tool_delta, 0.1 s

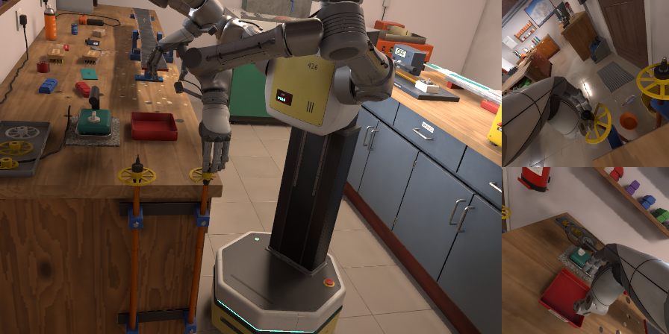R -197 394 1349, 0 100 0, -94 0 -33, 63, tips 12 11 134, 25 90 135, 6 91 135, -11 91 131. L -38 499 996, 0 100 0, -28 0 96, 17, tips 16 -35 133, 25 -67 135, 7 -70 135, -11 -66 131. Base. Camera 1450, 6 44 89, 99 -14 0

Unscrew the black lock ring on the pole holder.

R501500500500500500499t500501500i500500500m500500500r500500500 L499499500500500445485t501477492i498513495m500508497r500500500 B500500500
